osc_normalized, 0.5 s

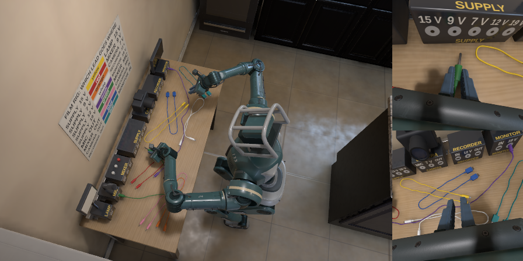R 443 -330 982, 61 0 -79, -1 -100 0, 12. L 591 22 799, 67 -22 -70, -31 -95 0, 13. Base. Camera 188 635 2429, 10 -44 -89, -97 -25 2

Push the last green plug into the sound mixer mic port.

[0.000, 0.000, 0.000, 0.000, 0.000, 0.000, 0.78, -0.061, 0.258, 0.458, 0.000, -0.003, 0.107, 0.99, 0.000, 0.000, 0.000]
